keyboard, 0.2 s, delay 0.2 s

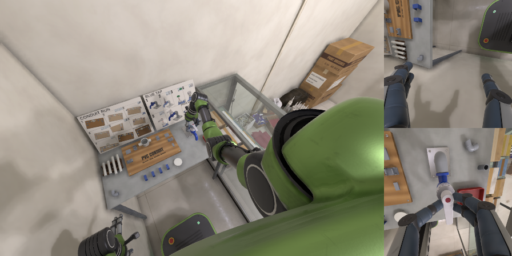R 11 810 624, 13 99 9, 86 -16 49, 13, tips 0 -15 143, 12 16 147, -12 13 146. L -296 789 4, -21 90 38, 43 43 -79, 126, tips 0 75 145, 12 -74 147, -12 -74 147. Camera 982, 0 80 60, 100 0 0

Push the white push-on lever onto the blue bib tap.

R> x13 thumb 0 -3 2 index 0 3 1 middle 0 3 1
